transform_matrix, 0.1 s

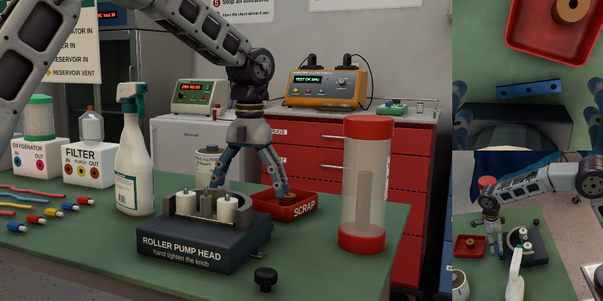R 798 -245 85, 0 0 -100, 6 -100 0, 126, tips 18 -74 147, 18 74 147, -18 74 147, -18 -74 147. Base. Camera -42 -624 352, 87 45 -20, 46 -89 0
matrix: 0.998 0.057 -0.001 0.798 0.057 -0.998 0.002 -0.245 -0.001 -0.002 -1.000 0.085; gripper: 0.126; thumb: 0.018 -0.074 0.147; index: 0.018 0.074 0.147; middle: -0.018 0.074 0.147; ring: -0.018 -0.074 0.147
base: 0.000 0.000 0.000

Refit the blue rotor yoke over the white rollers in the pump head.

matrix: 0.998 0.059 -0.002 0.798 0.059 -0.998 0.001 -0.245 -0.002 -0.001 -1.000 0.072; thumb: 0.018 -0.073 0.147; index: 0.018 0.074 0.146; middle: -0.018 0.073 0.146; ring: -0.018 -0.073 0.146
